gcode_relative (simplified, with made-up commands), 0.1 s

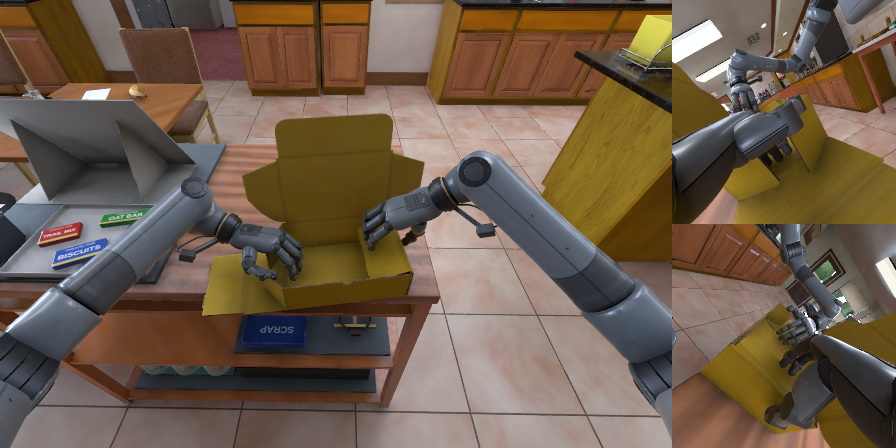R 556 -112 922, 19 18 -96, -16 97 15, 59, tips 17 9 124, 27 86 124, 6 84 125, -16 85 121. L 515 109 863, -21 -44 -87, 7 88 -46, 0, tips 79 -75 65, 25 -65 125, 6 -65 125, -14 -66 120. Base. Head 0 45. Camera 129 0 1398, 71 0 -71, 0 -100 0

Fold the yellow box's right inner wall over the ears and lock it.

T1 G91 G1 X1.4 Y0.6 Z-6.9 A-3.5 B0.4 C-1.0 S58.3
T1 M100 (index) 0.4 0.4 0.9
